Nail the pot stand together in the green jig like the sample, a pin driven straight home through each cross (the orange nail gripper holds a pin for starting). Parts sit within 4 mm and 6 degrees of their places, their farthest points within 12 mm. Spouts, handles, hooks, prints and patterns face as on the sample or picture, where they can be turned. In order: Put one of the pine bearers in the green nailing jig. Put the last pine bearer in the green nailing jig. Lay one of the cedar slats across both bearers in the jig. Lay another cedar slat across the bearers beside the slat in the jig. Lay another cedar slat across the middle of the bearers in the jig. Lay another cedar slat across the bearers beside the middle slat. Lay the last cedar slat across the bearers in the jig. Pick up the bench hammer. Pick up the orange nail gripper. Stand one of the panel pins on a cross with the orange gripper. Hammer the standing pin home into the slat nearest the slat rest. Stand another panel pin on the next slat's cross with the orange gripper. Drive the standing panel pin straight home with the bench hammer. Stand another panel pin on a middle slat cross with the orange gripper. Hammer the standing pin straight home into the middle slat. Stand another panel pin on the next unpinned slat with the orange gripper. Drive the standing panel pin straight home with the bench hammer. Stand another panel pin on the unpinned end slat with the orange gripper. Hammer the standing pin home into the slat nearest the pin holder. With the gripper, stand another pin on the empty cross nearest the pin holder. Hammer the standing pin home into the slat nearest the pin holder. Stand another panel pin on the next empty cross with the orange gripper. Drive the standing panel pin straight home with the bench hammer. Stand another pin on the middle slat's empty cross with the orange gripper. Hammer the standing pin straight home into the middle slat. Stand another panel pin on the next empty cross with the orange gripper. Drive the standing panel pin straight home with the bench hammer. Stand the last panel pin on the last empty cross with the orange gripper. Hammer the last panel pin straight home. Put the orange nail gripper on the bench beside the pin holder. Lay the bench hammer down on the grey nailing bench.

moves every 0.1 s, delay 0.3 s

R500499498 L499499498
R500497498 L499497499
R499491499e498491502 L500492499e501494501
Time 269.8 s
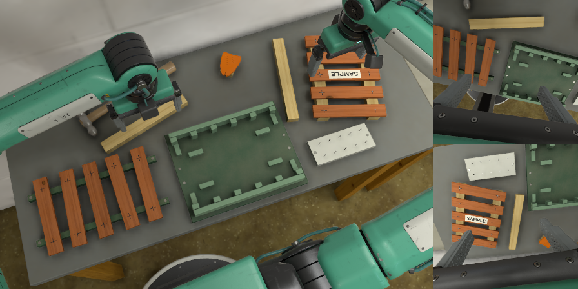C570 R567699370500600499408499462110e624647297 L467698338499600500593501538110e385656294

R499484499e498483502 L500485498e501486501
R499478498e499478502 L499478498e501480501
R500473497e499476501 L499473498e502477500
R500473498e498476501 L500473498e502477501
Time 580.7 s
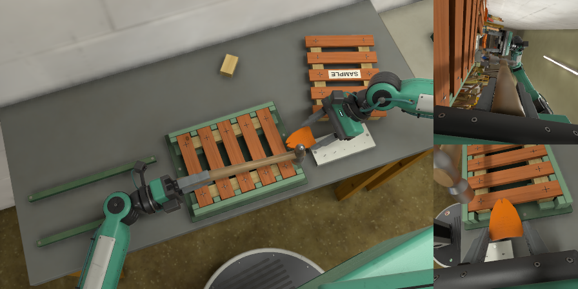C570 R559747345437575478468501595055e676678325 L497739315595498532497400501032e426733206

L490521495498500504500e496497496
L494507498e501501498
L499499498501500496500e506505499
Le505504500
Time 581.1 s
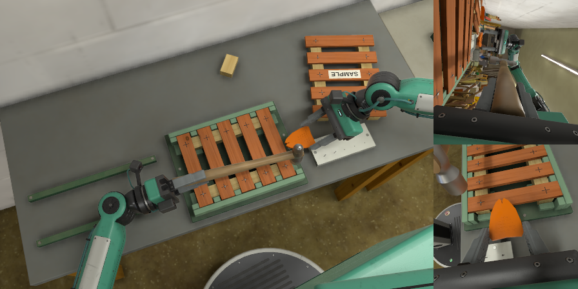C570 R559747345437575478468501595055e676678325 L495731315594489532490401498032e426733205

Le505503500
Le505503500
Le504504500
R501499499 L500497501e504504502
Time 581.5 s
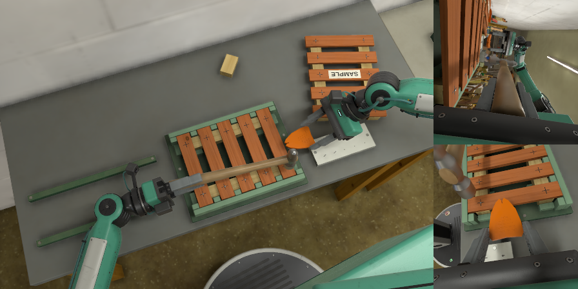C570 R559747345437575478468501595055e676678325 L493733315594492532492400499032e426732205

R511498500500502501500 L497495508e504504509
R523498502500504501500 L494493517e505504517
R535498503500506501500 L491491527e505504526
R543498504500508501500 L489489535501499496500e506503534
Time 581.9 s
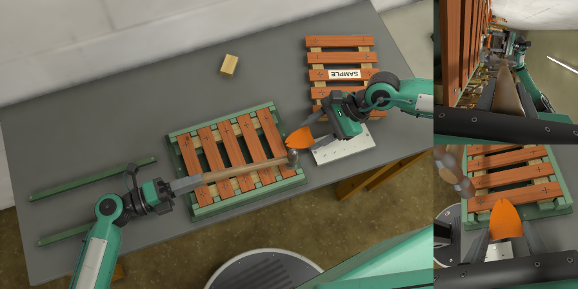C570 R559747345437575478468501595055e677678325 L494733315594492532492400498032e426732205

R549498505500509501500 L486488540e506501538
R550498505499509501500 L486488541e507499540
R550499505499509501500 L486488539e507497540
R548501506500509501500 L487489536501499496500e508497537
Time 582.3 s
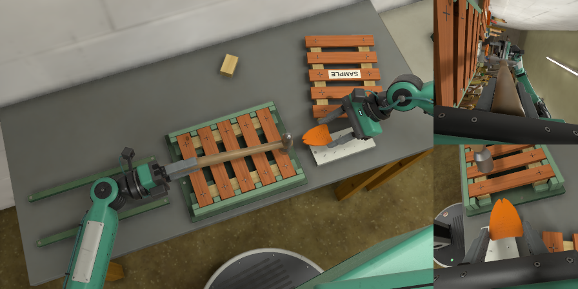C570 R573746347435574484476500597055e684666318 L490731326594491532491400498032e426732215

R538510504500506501500 L490491528e507498529
R525520503500503501500 L493492518e506499521
R514524501 L496494509501500497500e505500512
R507521500 Le505501506
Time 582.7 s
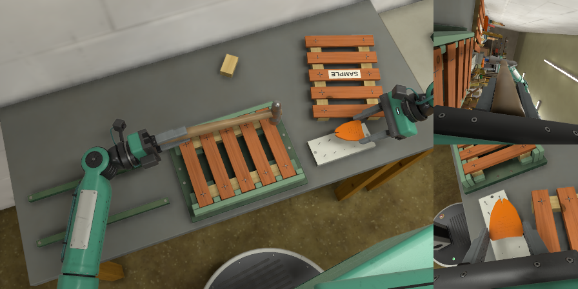C570 R594746350432573492490501599055e689648310 L484727343594490532490400498032e427730232

R503512499 Le504502502
Le504503501
Le504503502
Le504503502
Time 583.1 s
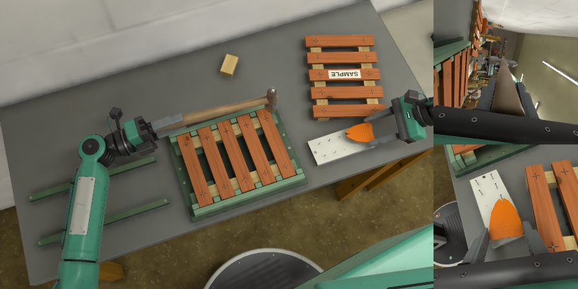C570 R602756351431572494493501600055e689650310 L482725349594490533490401498032e428729237

Le504503502
Le505503502
R498499499500501499500 Le505502502
R491499498500501496500 Le504502502
R484500497501500493500 Le504503502
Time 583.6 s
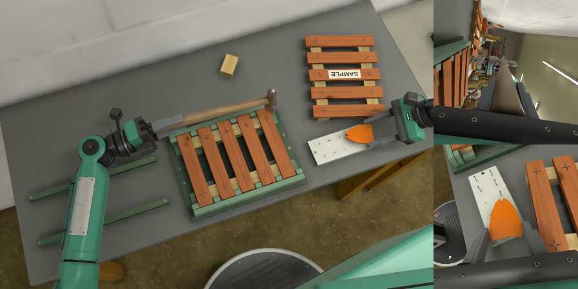C570 R602757351431572494493501600055e689651310 L482725349594490533490401498032e428729237

R483500497 Le504503502
R487499498 Le504503502
R493499499 Le504502502
R493499498 Le504502502
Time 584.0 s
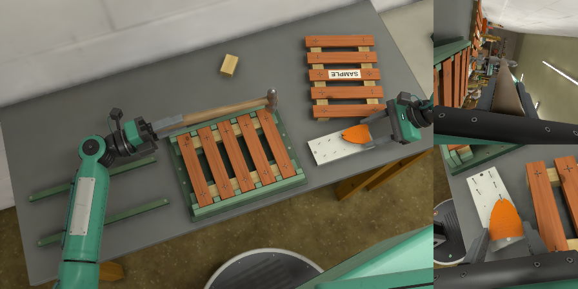C570 R599757351435576495493501600055e689652311 L482725349594490533490401498032e428729237

R494500497500500504500 Le504503502
R500501497500500506500 Le505503502
R503501497500500506500 Le505503502
R505501498500500504500 Le504503502
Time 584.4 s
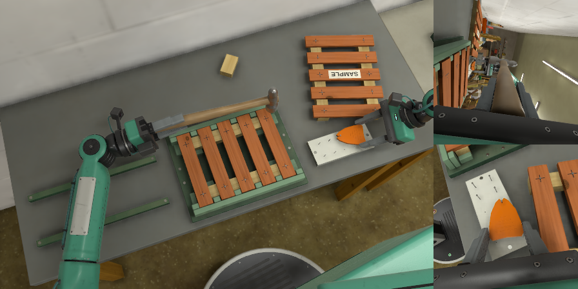C570 R596757351436577495493501600055e688654312 L483725349594490533490401498032e428729237

R503500501 Le504503502
R501499502 Le504502502
R499498502500500498500 Le504502502
R497498501 Le504503502
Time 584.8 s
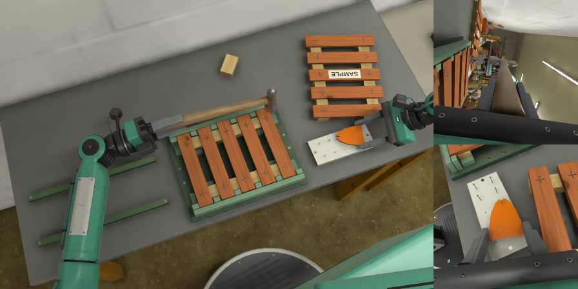C570 R596758351431572495493500600055e688654312 L482725349594490533490401498032e428729237

R497498499501501499500 Le504503502
R498499497 Le504503502
R501499497 Le504502502
R503499498500500502500 Le505502502
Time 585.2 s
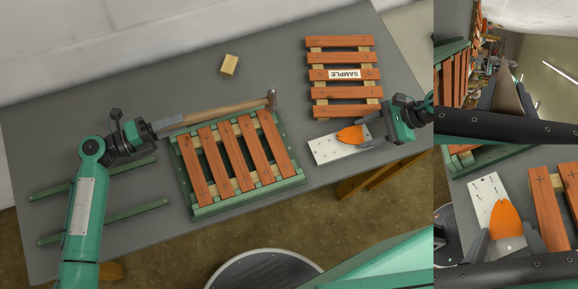C570 R596758351432573493492502600055e688655312 L483725348594490533490401498032e428729237

R504499499 Le505503502
R504499500 Le504503502
R504499500 Le504503502
Le504502502
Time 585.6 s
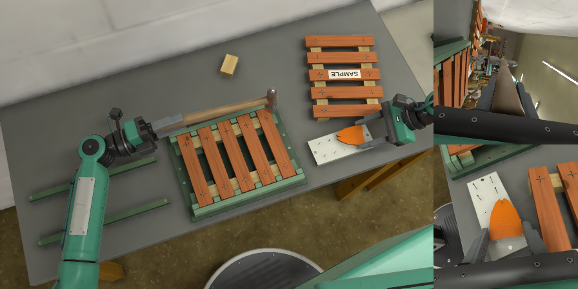C570 R596758351431572495493501600055e688654312 L482725349594490533490401498032e428729237

Le504503502
Le504503502
Le504503502
Le504502502
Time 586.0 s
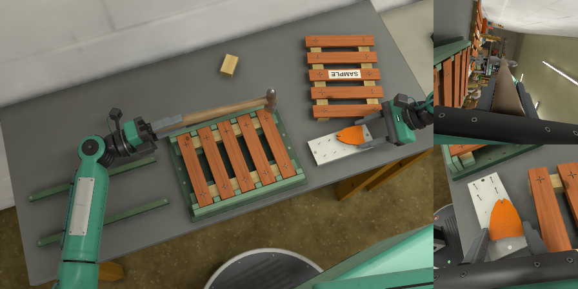C570 R596758351430571494493501600055e688655312 L482725348594490533490401498032e428729237

Le505502502
R502499500 Le505502502
R500497499 Le504503502
R499492499 Le504503502
R499485499 Le504503502
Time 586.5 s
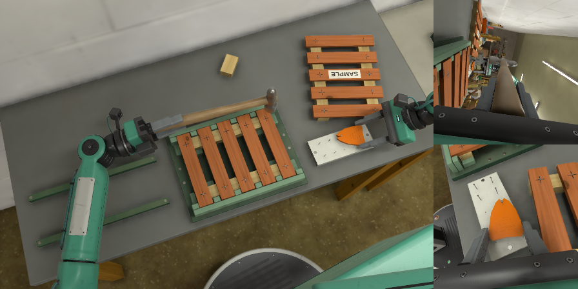C570 R596758351430571494493501600055e688655312 L482725349594490533490401498032e428729237

R499477499 Le504502502
R497473500 Le504503502
R483477505500497500500 Le504503502
R469486511500494500500 Le505503502
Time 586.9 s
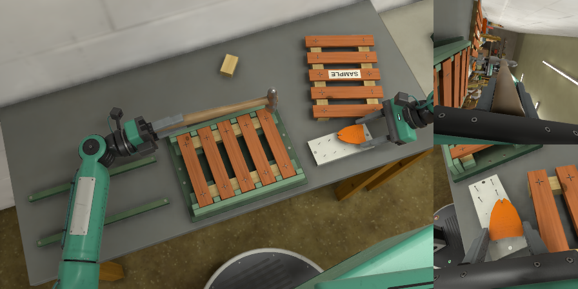C570 R596755351430572494493501600055e689653311 L483725349594490533490400498032e428729237

R459494517500493500500 Le505502502
R454498519500492500500 Le504502502
R452499518500492500500 Le504503502
R453499517501492500500 Le504503502
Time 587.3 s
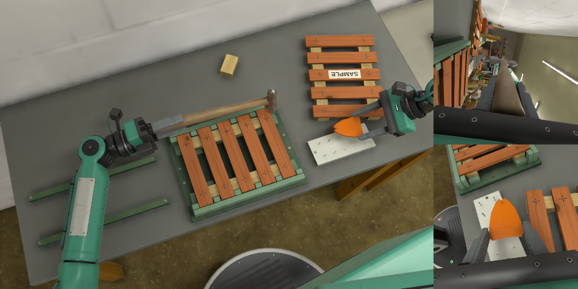C570 R589747353431572491489501599055e688653312 L482725348594490533490401498032e428729237

R455498517501492500500 Le504503502
R458498516500493500500 Le504503502
R467499512500495500500 Le504502502
R476499508501496500500 Le504502503
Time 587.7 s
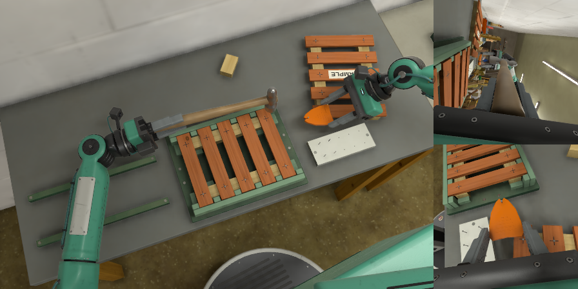C570 R570747362433572483476501597055e680674322 L482725349594490533490401498032e428729237

R488499503 Le505503503
Le505503503
R500498499 Le504502503
Le504502503
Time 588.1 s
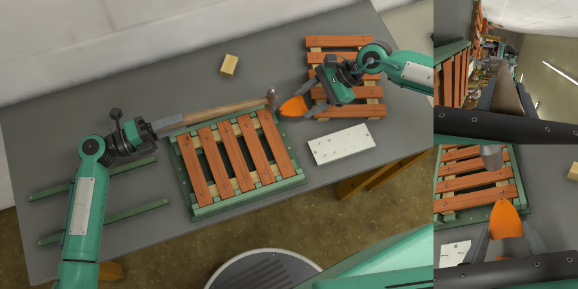C570 R555747368434572477468501595055e668685331 L482725349594490533490401498032e428729237

Le504503503
Le505503503
Le505503503
R499499498 L500498498e504502503
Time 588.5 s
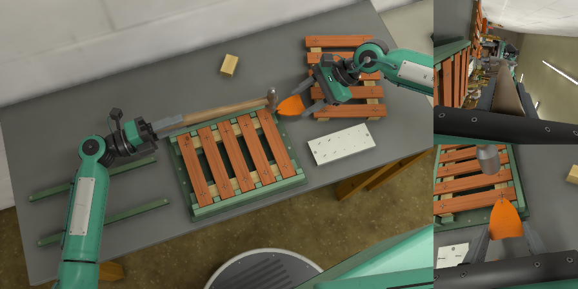C570 R554746368434572477468501595055e667686332 L482725349594490533490401498032e428729237

R492499495500500499500 L500501499e504503503
R483499493501500497500 L500503499500500498500e505503503
R479500492501500496500 L500503499e505503503
R480500492501500497500 Le504502503
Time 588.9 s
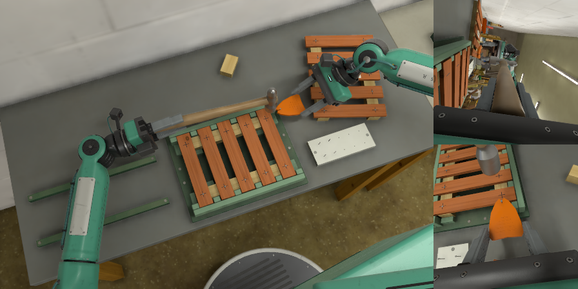C570 R554747368435572477468501595055e667686332 L482726349594490533490401498032e428729237

R487502494 Le504503502
R495504496 Le504502502
Le505502502
Le505502503
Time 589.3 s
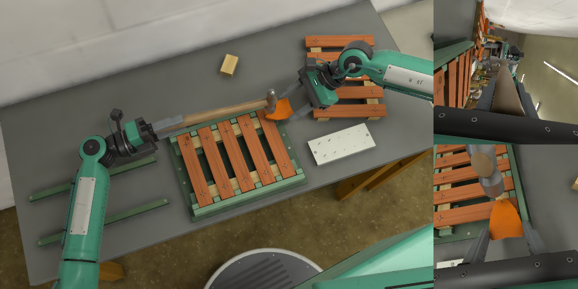C570 R546747365438575478468501595055e662689335 L482728349594491533491400499032e428729237

R500500499 Le504503503
Le504503502
R500499499 Le504503502
R500499499501500499500 Le505503502
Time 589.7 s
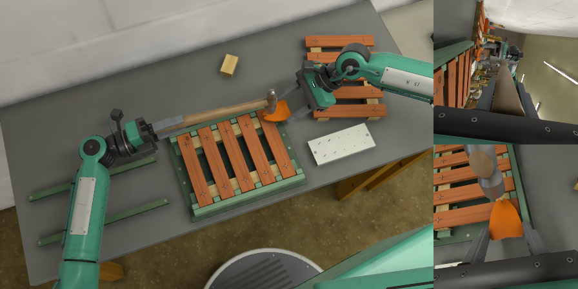C570 R545748365438575478468501595055e661689335 L483727349594491533491400499032e428729237

Le505503502
R500500499 Le504502503
R500501499 Le504502503
Le504502502
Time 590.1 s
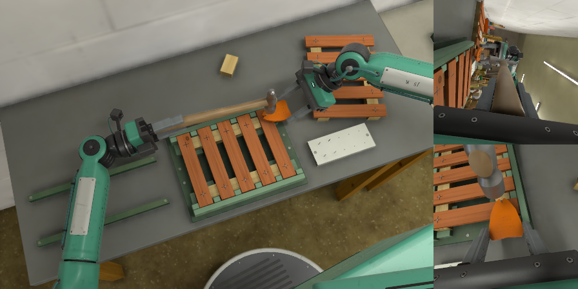C570 R545748365438575478468501595055e661690336 L482727349594491533491400499032e428729237

R500500499501500500500 Le504503502
Le504503502
R500499499500500500500 Le505503502
Le505502502
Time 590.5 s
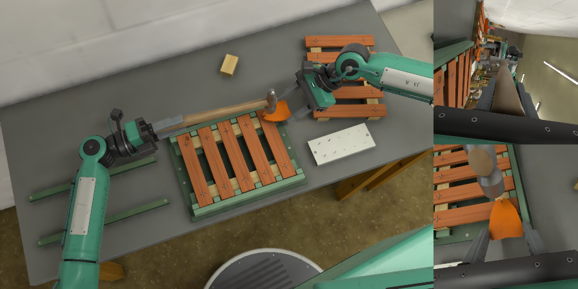C570 R545749365438575478467501595055e661690336 L483727349594491533491400499032e428729237

Le504502502
Le504503502
Le504503503
Le504502503
L501493499502500496500e505503503
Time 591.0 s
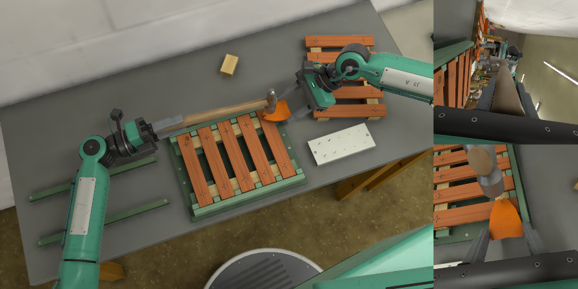C570 R545749365438575478467501595055e661690335 L483727349594491533491400499032e428729237

L507477501503500491500e510506505
L513459503505500486500e516509508
L516449504506500483500e519510510
R500499498 L512464503505500487500e515507509
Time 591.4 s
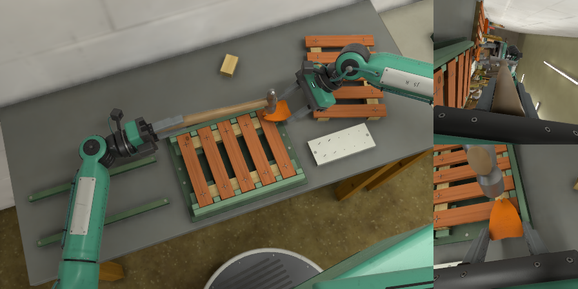C570 R545749365438575478467501595055e661690335 L483727349594491533491400498032e428729237

L494544496496501512500e494495499
L478607491489501531500e480487493
L491528496497500507500e495497498
L513415504510500472500e521512509
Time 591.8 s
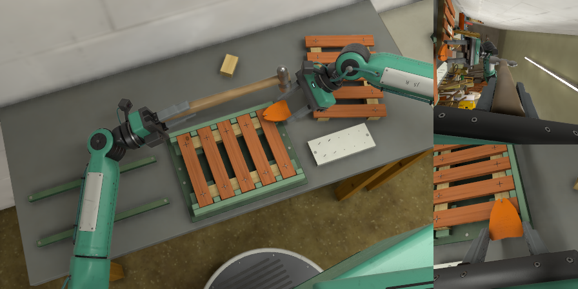C570 R545749365438575478467500595055e661690335 L488711351591472532473404492032e433732240

R502499499501500499500 L507472500503500493500e504502503
L485573491492500521500e488493495
L486546493495500513500e490495495
L500448501506500483500e509505504
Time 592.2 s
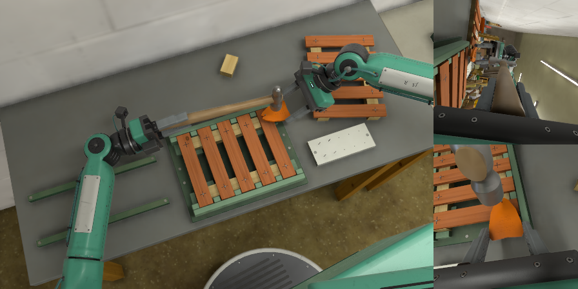C570 R545749365438575478467501595055e661690335 L486719351593481532482402495032e431730239

R499499499500500499500 L504453500504500487500e505503503
R502499499 L493499495501501498500e501500499
L490521494498500505500e497499498
L494506497500500500500e502501500
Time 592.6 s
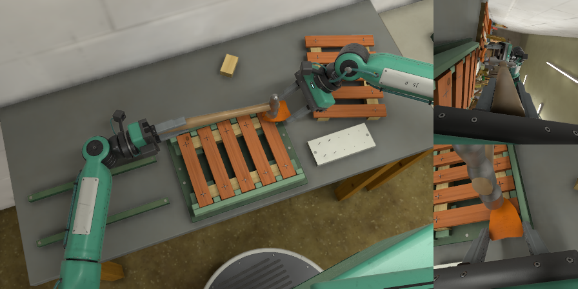C570 R545749365439576479467500594055e661690336 L484726350594489533489401498032e429729238

Le506504501
hold
R500499499501500500500
hold
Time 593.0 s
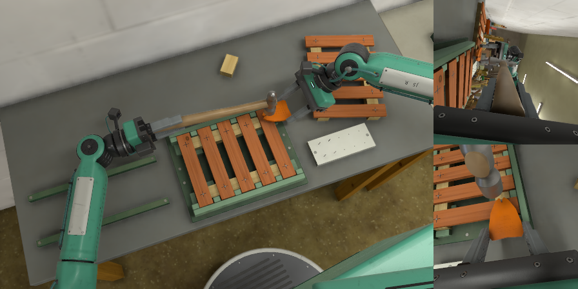C570 R545749365439576478467501595055e661689336 L481727349594493533493400499032e427728237

L503487501502500493500
L510468505504500487500
L515454507506500483500
L516449506506500482500
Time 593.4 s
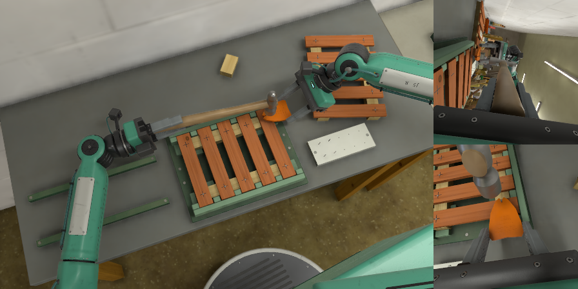C570 R545749365439576479467500595055e661689336 L482727348594492532492400499032e428729237

L504500500500500499500
L484591493491500527500e479487495
L482580493492500523500e480487494
R498499499500500499500 L504455501505500484500e511506505
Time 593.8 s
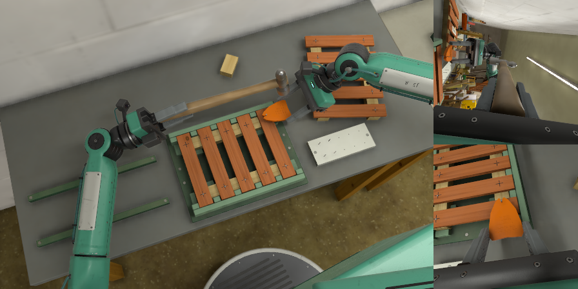C570 R545749365439576479467500595055e661689336 L487711351591472531473404493032e434732240

L515434502507500479500e515509507
L494532495497501508500e496497500
R500499498501500499500 L483577492492500521500e487493494
R497499499 L492492497501500497500e501501500
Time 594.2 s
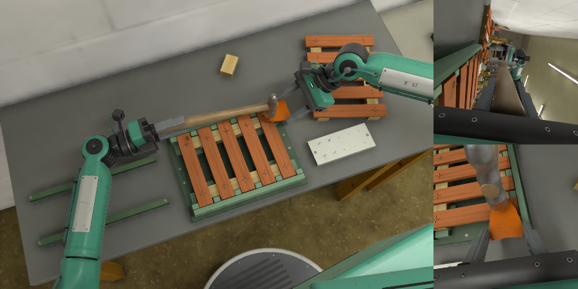C570 R544749365440577479467500595055e661689336 L486717351593481532481402495032e432730240

L504444500506500482500e511506503
L498476497503500492500e504502501
L491518494498500503500e497499497
R499499499500500499500 L491515496e498499499
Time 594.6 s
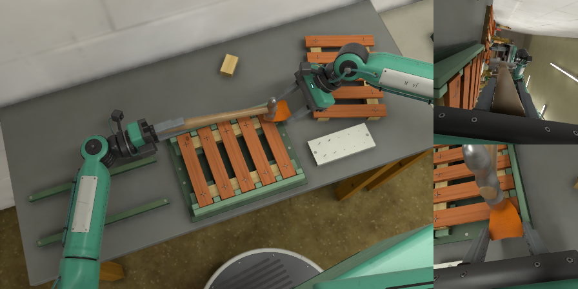C570 R545749365440578480467500595055e661689336 L483730350594493533493400499032e429729238

Le504502501
L500498498501500497500e505503502
R501499498 Le504503502
Le504503502
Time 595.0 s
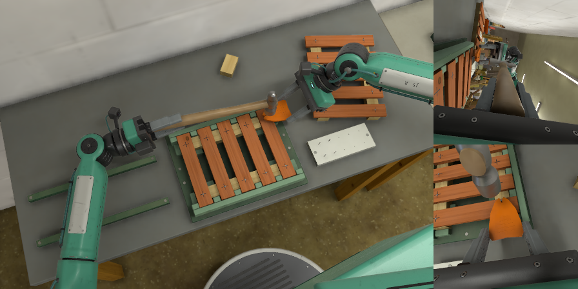C570 R545749365440578479467500595055e661689336 L481727349594492532492400499032e428728238

L500497499e505503503
Le505502503
L504487501502500493500e508504505
L510468505504500487500e514507509
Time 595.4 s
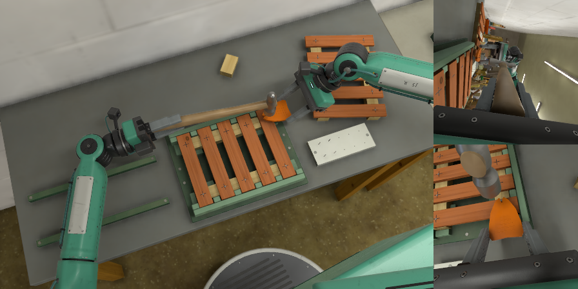C570 R545749365441578479467500595055e661689336 L481727349594492532492400498032e428728237

L515454507505500483500e519509512
L516450506506500483500e520509513
L504502501501500499500e505502505
L483591493491501527500e483489496
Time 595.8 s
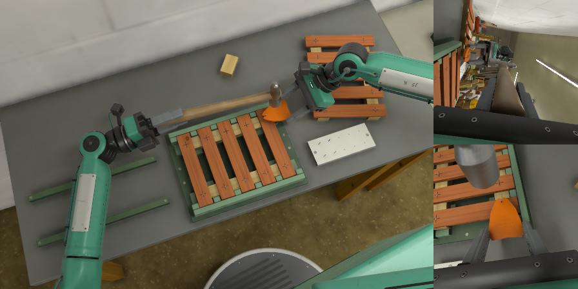C570 R545749365441578479467500595055e661689336 L484719351593481532482402495032e430729239

L482579493491500522500e484491495
R498499499 L505456501505500484500e513508504
L515434503507500479500e516510506
R502499499501500499500 L494529495498501508500e496496500
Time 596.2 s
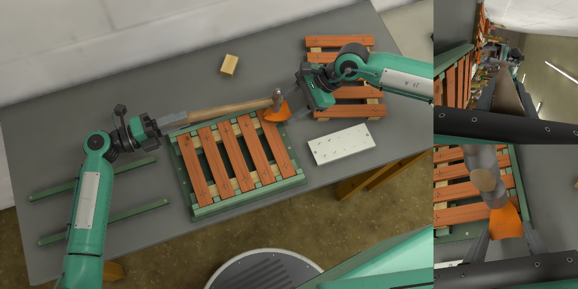C570 R545749365441578479467500595055e661689336 L483734351595499532499400501032e430729240

L482577491491500524500e487493494
L492492497500500499500e502501499
L505445501505500484500e510506503
L498476497503500493500e502501501
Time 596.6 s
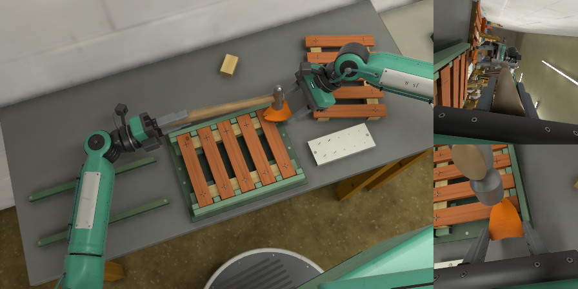C570 R546749365441578480467500594055e661689336 L483734351595497532497400500032e430729240

L490517494499500503500
L491514496
L497500498
L500498499500500496500
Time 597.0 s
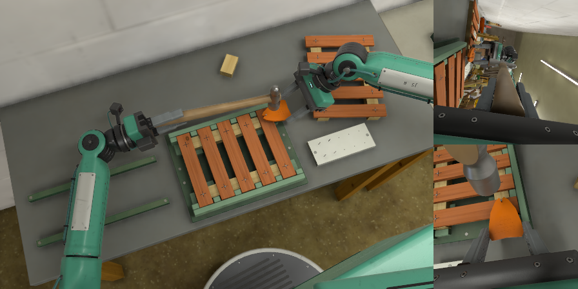C570 R545749365441578480467500594055e660689337 L482725350594491532492400498032e429729239

L501497499500500496500
L501497498501500496500
L500497498502500495500
hold
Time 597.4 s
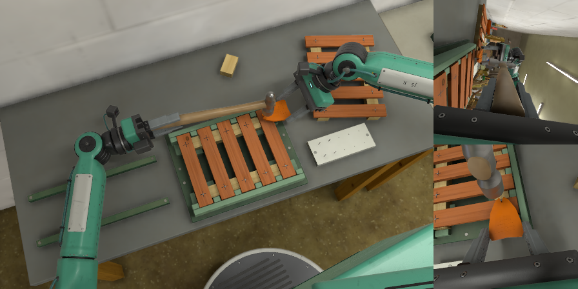C570 R545749365441579480467500594055e660689337 L480727350594494532494400499032e428728239

hold
L508477502503500491500
L516456506505500484500
L519447506506500481500
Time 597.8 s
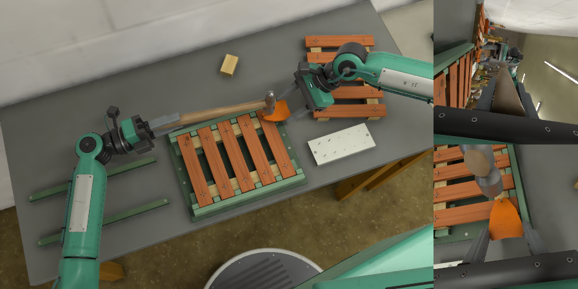C570 R545749365441579480467500594055e660689337 L480727350594492532492400498032e429729239

L513466503504500488500e509503509
L494544497496500512500e486490499
L477606491489501531500e477485494
R498500498500500499500 L491527495497500507500e496497498
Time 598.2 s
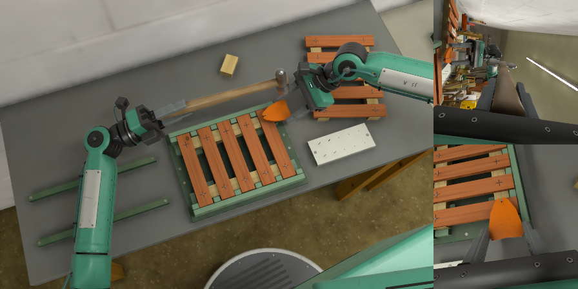C570 R545749365441578480467500594055e660689337 L486711353591473532474404493032e434732241

L514416504509500473500e521512509
L508472501503500493500e505503504
L485572492493500520500e488493496
L485546493495500512500e491495495
